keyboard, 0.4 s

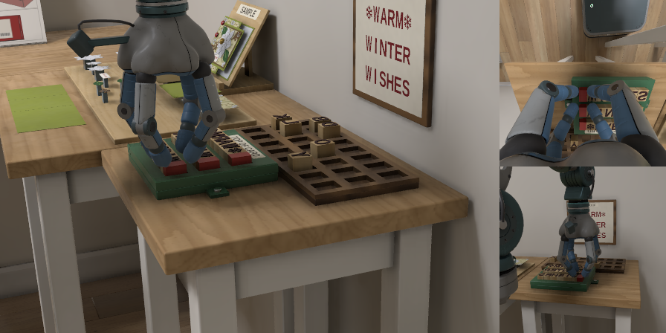R -104 279 891, 0 100 0, 42 0 91, 29, tips 0 -23 158, 24 0 158, 0 25 157, -24 0 158. Base. Camera 337, -1 33 94, 100 4 0

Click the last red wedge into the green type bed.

> d2 r5 s5 x12 thumb 0 7 0 index -6 0 0 middle 0 -5 0 ring 6 0 0
